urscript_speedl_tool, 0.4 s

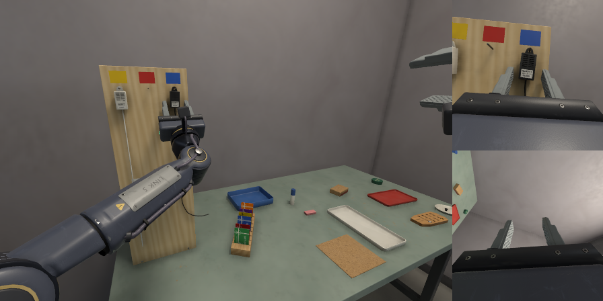R 296 -13 306, 10 -1 100, -47 -88 4, 52. L -145 40 582, -32 -53 79, 93 0 37, 50. Base. Camera 1353, 0 29 96, 100 0 0

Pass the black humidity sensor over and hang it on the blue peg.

speedl(in_tool([0.000, 0.000, 0.000, 0.00, 0.00, 0.00]), a=5) # right
rq_move(135) # right
speedl(in_tool([0.004, 0.000, -0.011, 0.00, 0.00, 0.00]), a=5) # left
rq_move(139) # left
set_base([0.000, 0.000, 0.000])
